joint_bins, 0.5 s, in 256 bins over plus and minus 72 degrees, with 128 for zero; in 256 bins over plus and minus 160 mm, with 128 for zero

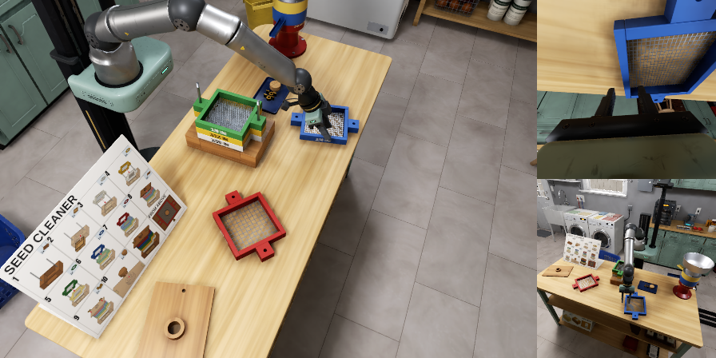R joints 4 58 19 74 -27 22 9, 778 103 55, 48 13 -87, -27 96 0, 40. Torso joints 527. Base. Camera 953 -800 1052, -22 53 -82, 91 41 1

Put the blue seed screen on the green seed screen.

127 133 126 126 127 124 127 94 128 128 128 128
